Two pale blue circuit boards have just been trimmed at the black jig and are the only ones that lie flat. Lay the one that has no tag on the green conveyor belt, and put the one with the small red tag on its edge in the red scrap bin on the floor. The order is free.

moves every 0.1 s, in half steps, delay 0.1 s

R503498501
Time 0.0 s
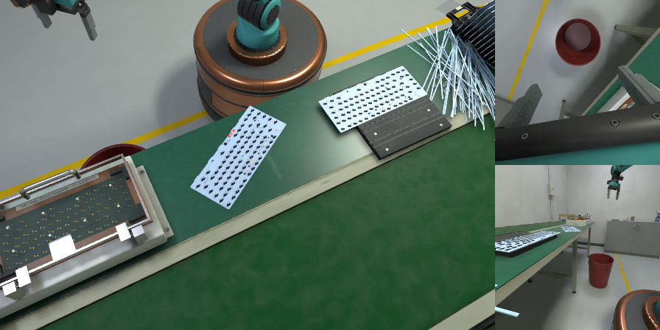C562 R395682436500600500595500469110

R517500499500498496500
R539504498500496491500
R574512492499492483500
R607518488499490474500
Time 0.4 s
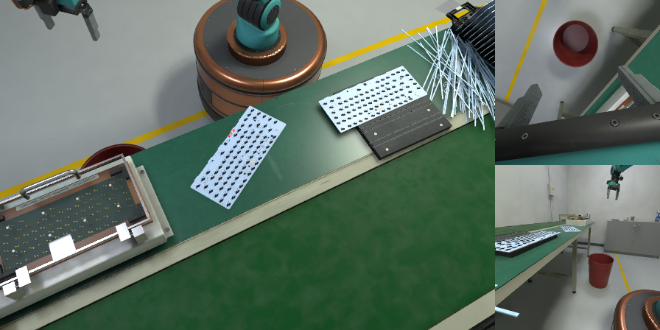C562 R400683436504600500595496470110

R632522485500488467500
R643524484501486464500
R649524484500486462500
R650524486499484461500
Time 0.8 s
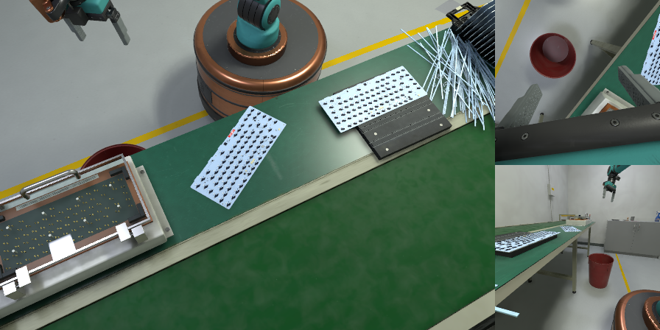C562 R421687433521598501595480477110

R652524485499484461500
R650524486499484461500
R649524484499486461500
R649524484499486461500
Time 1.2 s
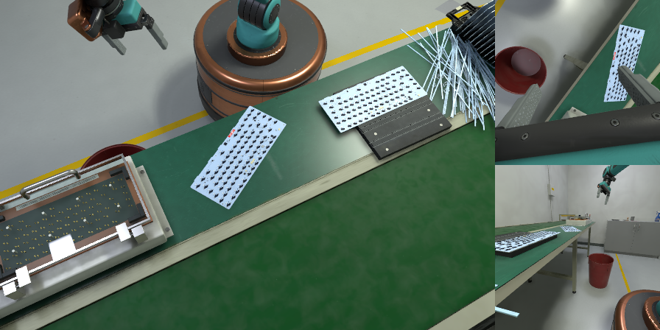C562 R444691430541591504591460485110

R649522484499486461500
R648522486499486461500
R648522486499484461500
R648524486499484461500
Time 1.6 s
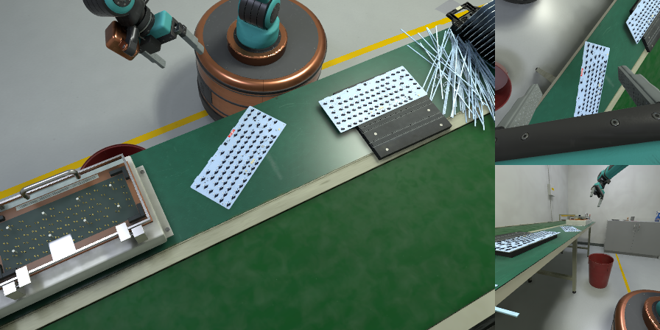C562 R467696428558581507581443492110

R645526485499486461500
R645528485499486461500
R644530486499486461500
R641532485500486462500
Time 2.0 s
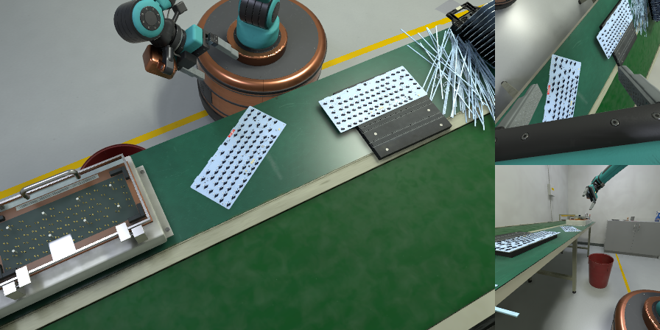C562 R489700425573568513568427498110

R641534485500486462500
R639536486500486462500
R637538487498486463500
R635542488498486463500
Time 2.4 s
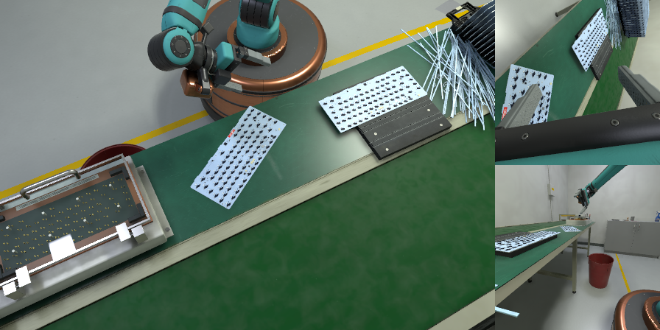C562 R511706423583552519553415503110

R635544486498486463500
R633546487500486462500
R633546487500486462500
R631548488500488462500
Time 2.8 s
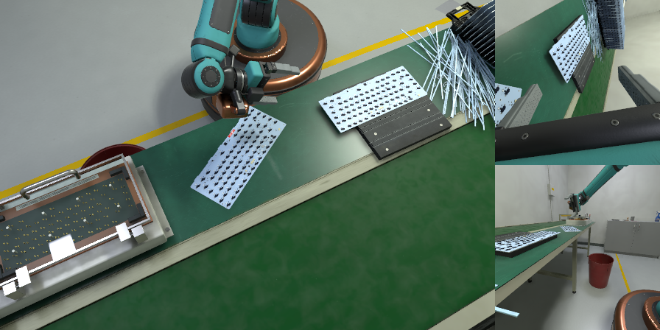C562 R532714420590535526534406507110

R617542490500490467500
R595534491499492474500
R564520495499494483500
R535510499499496489500
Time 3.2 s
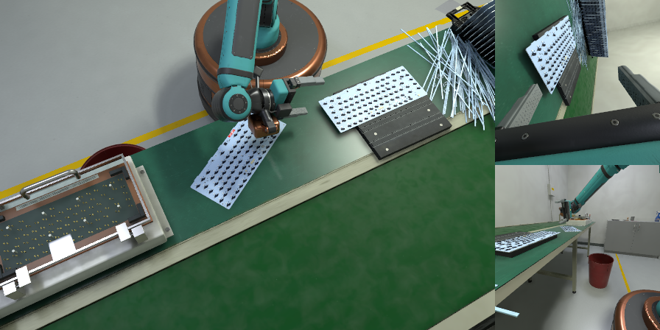C562 R549720419593521531519402509110

R513504500
hold
hold
hold
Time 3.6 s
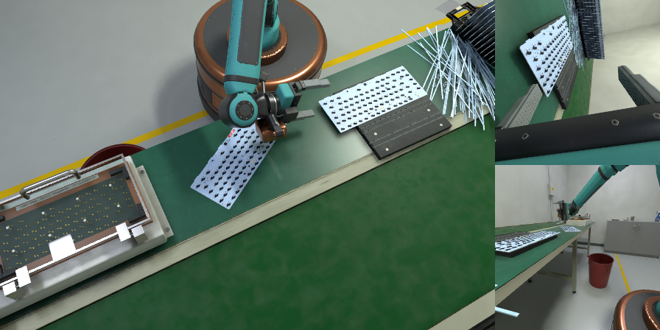C562 R550720418593519532517402509110

hold
hold
R499496503
R500494504
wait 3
R499500503
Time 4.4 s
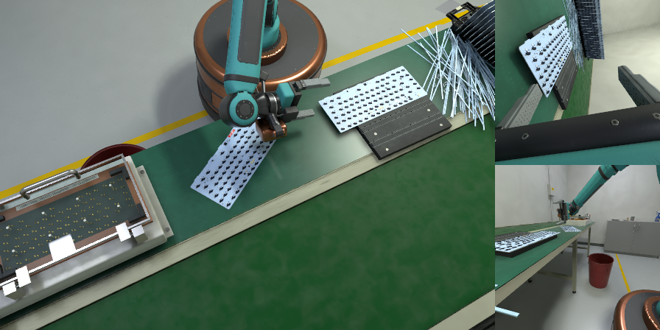C562 R551720419593519532517402509110

R506510504
R519524507
R535542508
R548556513
R556558516
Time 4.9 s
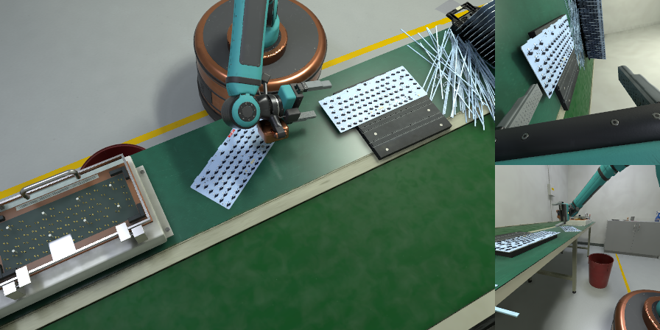C562 R554724419593519532517402509110

R557550518
R558530520
R556514520
R546502518
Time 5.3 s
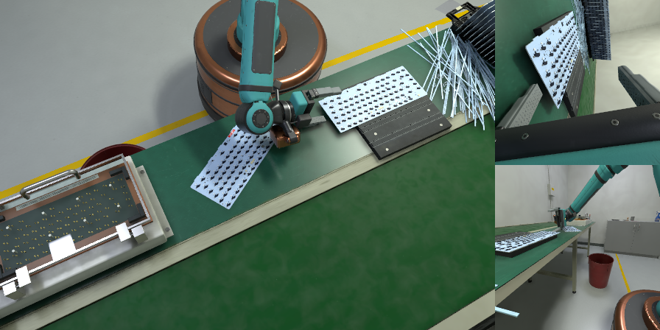C562 R563732422593519532517402508110

R535500514
R519498509500502500500
R509498505
hold
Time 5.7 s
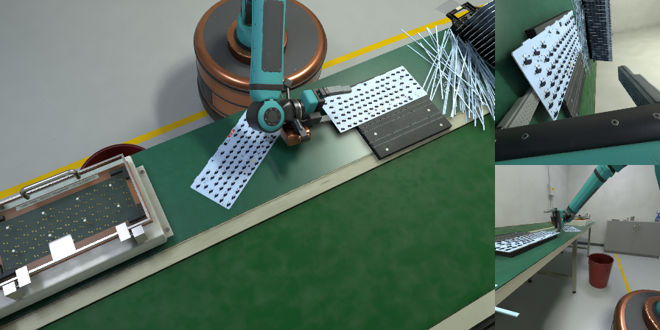C562 R569733424593519532517402508110

hold
R499496503500500500460
R499496503500500500460
R499496503500500500460
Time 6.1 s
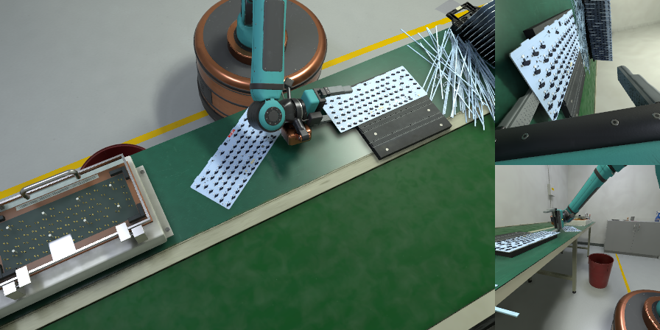C562 R569733424593519531517402508086

R499498503500500500460
R499498503500500500460
R499498503500500500463
hold
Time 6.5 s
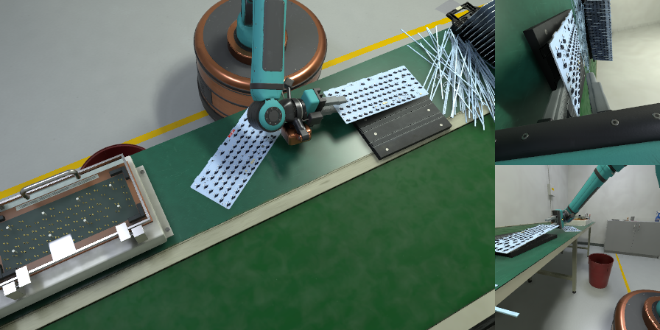C562 R569733424593519531517402508007

hold
hold
hold
R496480500
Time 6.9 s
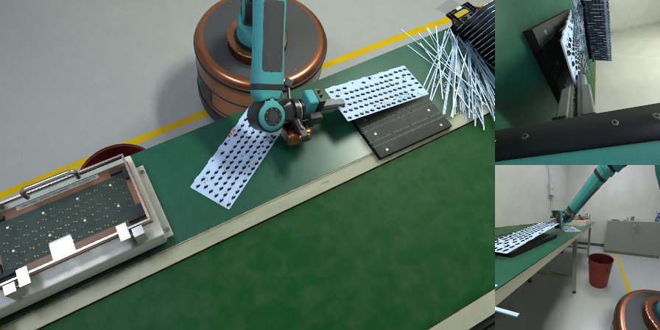C562 R569733424593518531516402508003

R492462497
R490436483
R490422465
R501432431499500498500
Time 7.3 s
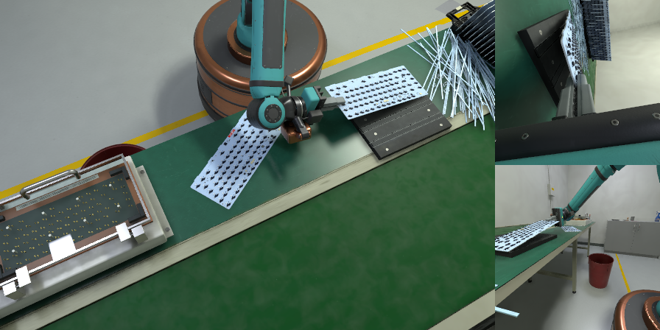C562 R568727422593520531518402508003

R511454400
R522478375
R528494366
R531498362
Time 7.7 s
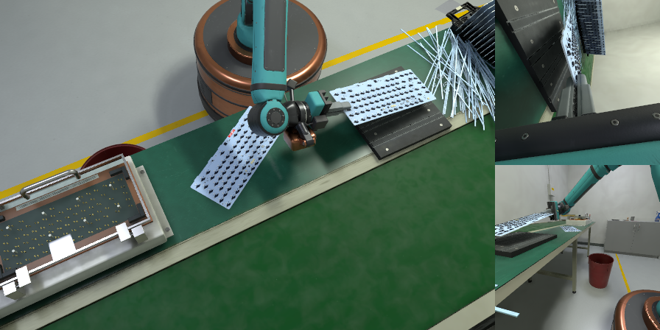C562 R569720407593520532518402509003

R531500362
R531500362500502500500
R531500362
R531500362
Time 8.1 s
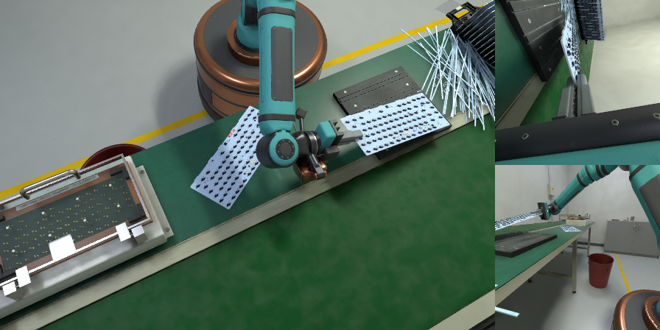C562 R574721385593520532519402509003

R531500362
R531502362
R530504365
R526516380
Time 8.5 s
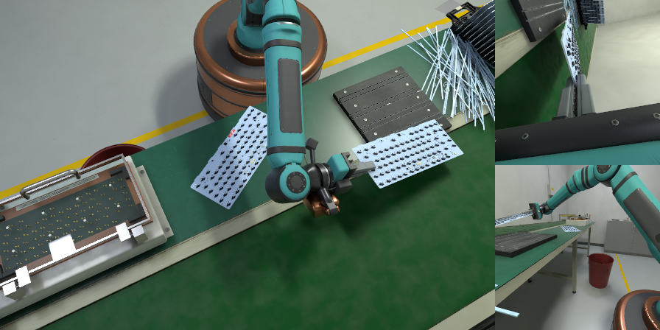C562 R579721363593521532519402509003

R523532401499502498500
R515548433
R509558463
R503552483
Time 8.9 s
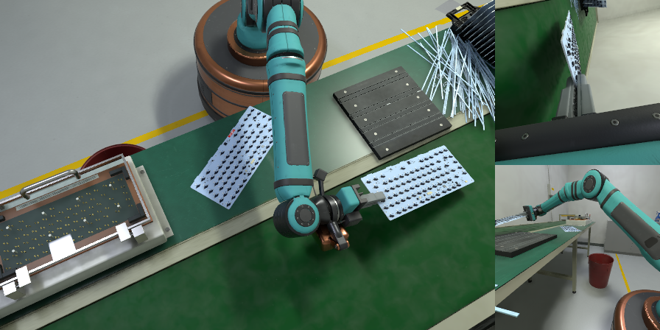C562 R583727347593521531519402509003

R500538496
R500520500
hold
R499500503
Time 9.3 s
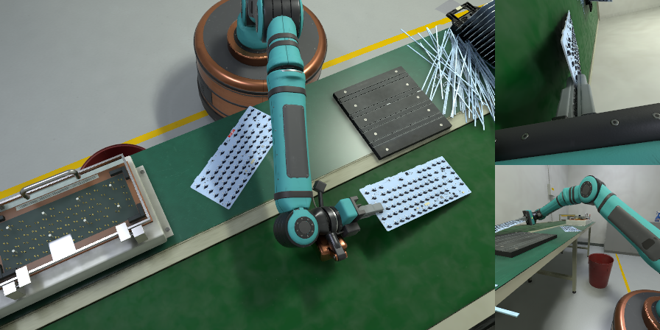C562 R583734346593521531519402509003

hold
hold
R499496503500500500540
R499496503500500500540
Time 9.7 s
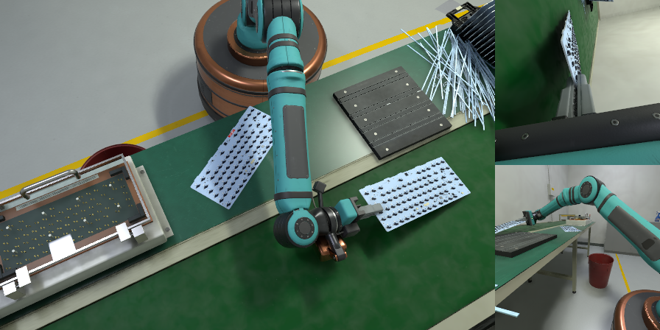C562 R583734346593521531519402509009

R499496503499500498540
R499496503499500498540
R499496503499500498540
R499496503500500500540
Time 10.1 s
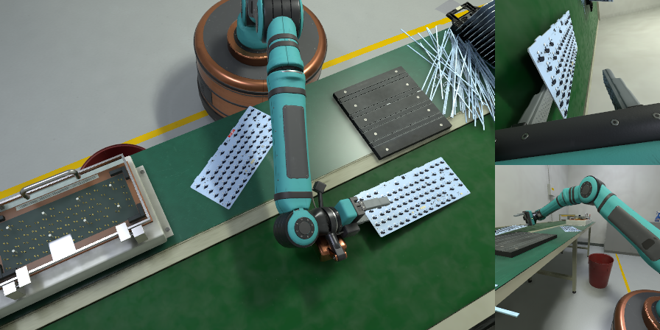C562 R583734346593521531519402510089

hold
hold
R496496502
R488496499499500507500
R478498495496500515500
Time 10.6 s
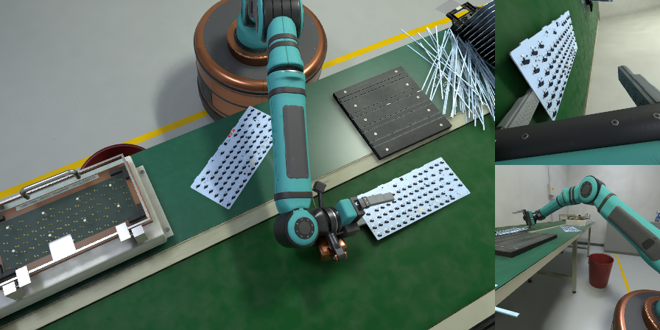C562 R583734346593521531519402509110

R467498491491500524500
R457500489488500532500
R457500487487500533500
R459500488490500531500
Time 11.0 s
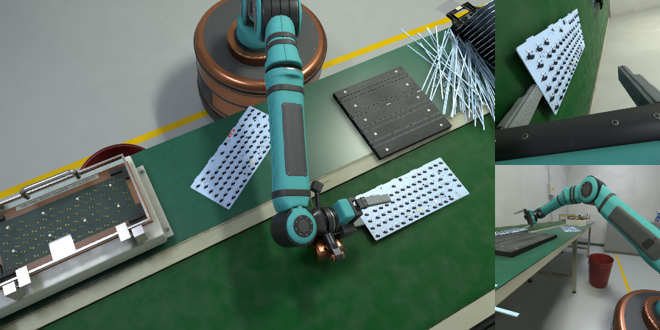C562 R578735344589534530531406513110

R472498493492500521500
hold
R494496501
hold
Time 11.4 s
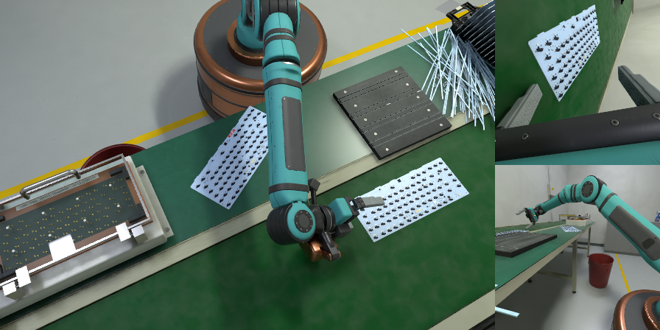C562 R574735343585545528542411517110

hold
R492482515501500502500
R484466527500502504500
R470446549499504507500
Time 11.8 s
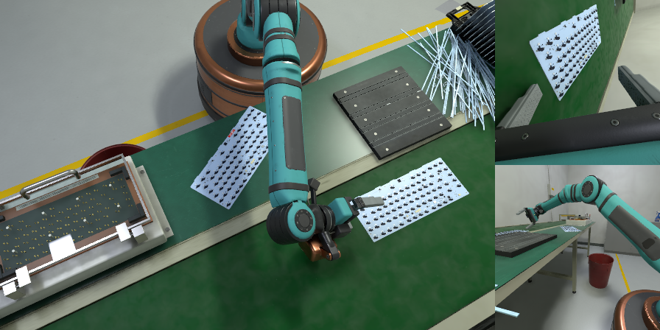C562 R574734343585545528542411517110

R458438566498506510488
R445446585498506514500
R435462598497508517487
R426484607497510521500
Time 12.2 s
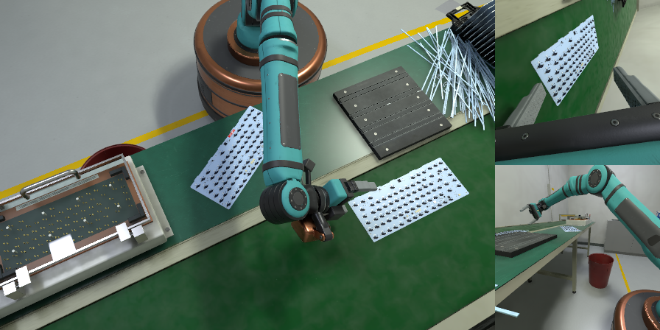C562 R567726353583550525547413516088

R420500612496512524488
R419510615495512527500
R420514617495512527490
R418514618495512527500
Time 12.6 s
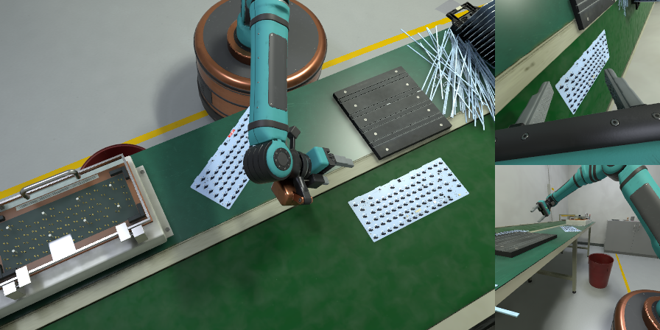C562 R555726370578560519558420514065

R418514618497512526496
R418514618497512526500
R421512614496512524500
R434510599497510521500
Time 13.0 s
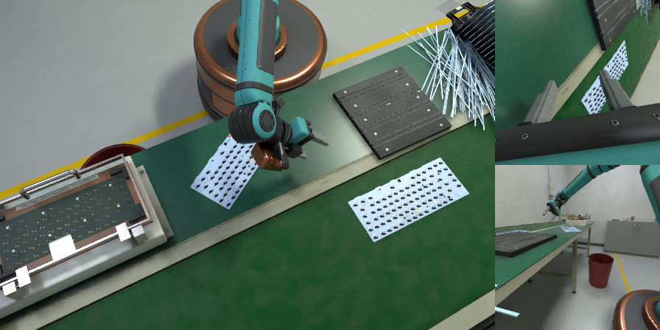C562 R542729388570570512569429511060

R448506579497508517500
R467504548
hold
hold
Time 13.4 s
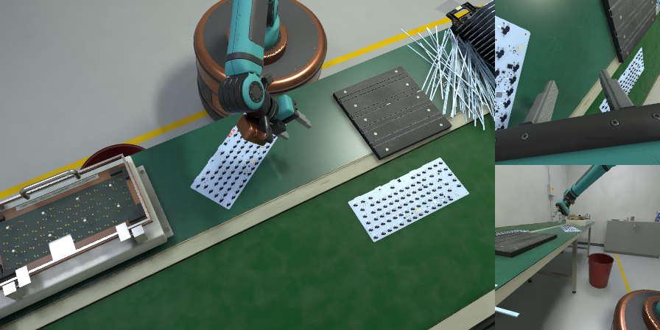C562 R535730400564576507576435509060

hold
R500496504
hold
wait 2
R501512502
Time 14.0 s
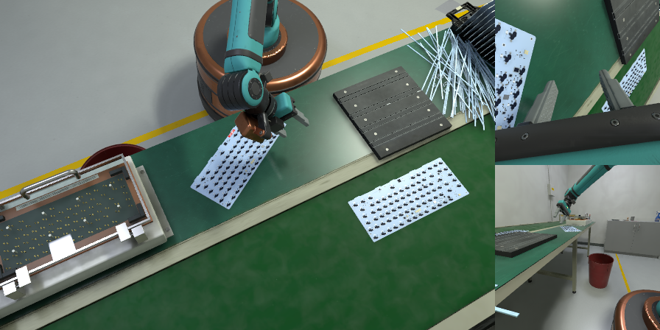C562 R534730401564577508576436509060

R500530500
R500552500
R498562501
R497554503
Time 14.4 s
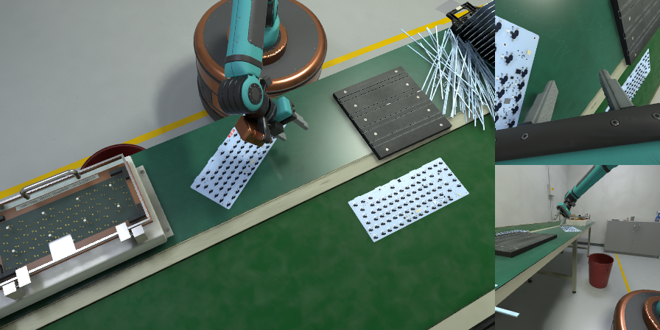C562 R534737400564576508576436509060

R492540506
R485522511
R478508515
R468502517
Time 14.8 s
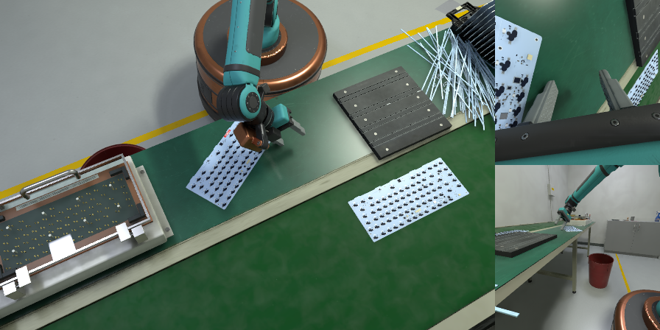C562 R533742402564576508576436509060

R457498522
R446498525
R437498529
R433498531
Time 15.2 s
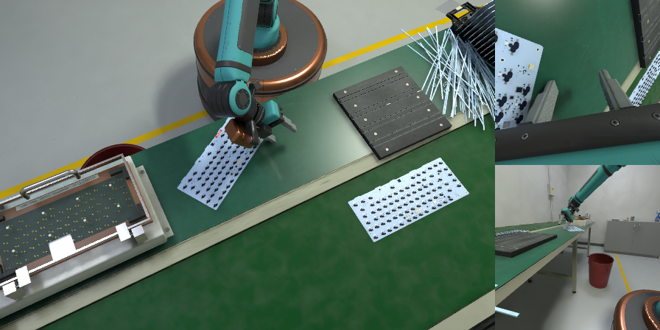C562 R526742405564576507576435509060

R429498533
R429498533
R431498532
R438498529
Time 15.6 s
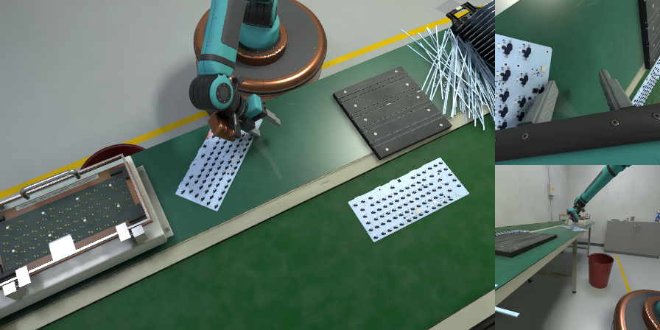C562 R515742410564576507576435509060

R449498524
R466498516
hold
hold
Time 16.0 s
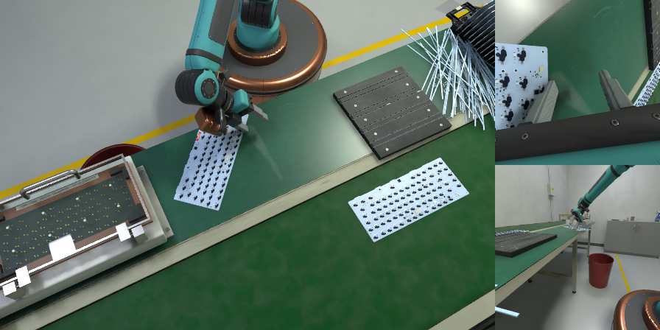C562 R508742412564576508576435509060

hold
hold
R500482500498508496500
R500466500494516492500
R495452504491526485500
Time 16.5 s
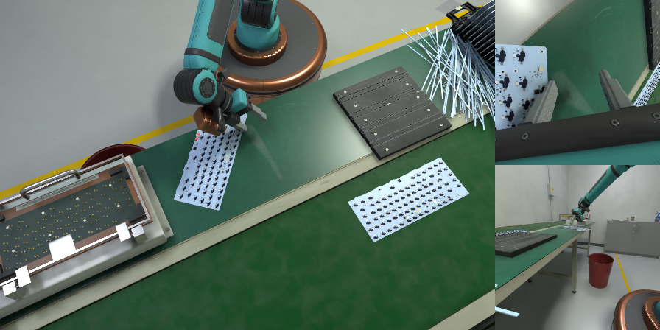C562 R508741412565575505575434507060

R490450511487534482500
R479462521487538477500
R473476528485540478500
R467488533486542475500
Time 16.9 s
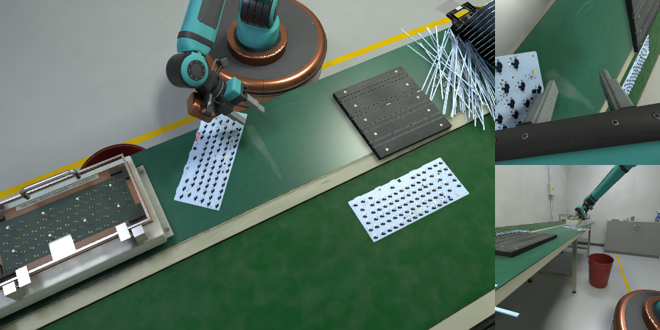C562 R505734415573568487568427498060

R464492537485542476500
R462494537486542475500
R462494537485540476500
R463496539485540478500
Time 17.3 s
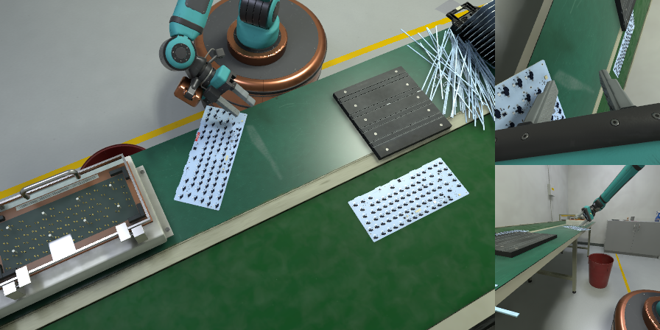C562 R500734420576556465556418490060

R460496538485540478500
R460496538487542477500
R460496538486542475500
R459496539486542475500
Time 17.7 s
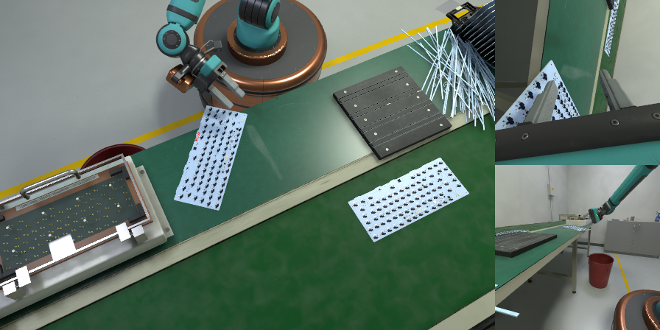C562 R493733426572543445542411486060

R459496541485540476500
R459500539485540478500
R459502539485542478500
R460506538487542477500
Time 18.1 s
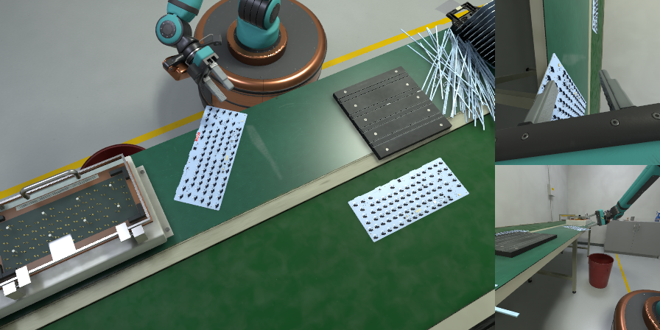C562 R487733432562529427527405485060

R461508540486542475500
R463514539485540476500
R465518538485540478500
R469518532489534481500
